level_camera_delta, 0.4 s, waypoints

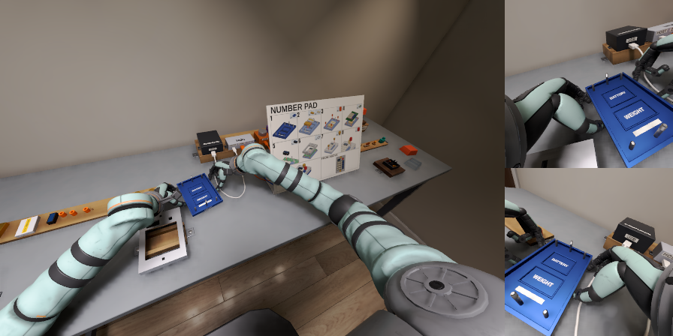R -101 475 389, -40 87 -29, -58 0 82, 29, tips 11 11 105, 12 68 105, 5 37 63. L -197 475 320, 43 85 31, 58 0 -81, 25, tips 11 -13 104, 12 -66 105, 5 -36 63. Base. Camera 489, 6 71 71, 100 -8 0

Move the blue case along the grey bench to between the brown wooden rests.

R497489498500500500500t505500500i502499500m500500499 L502489501499500500501t505500501i503501500m500500500 B500499500
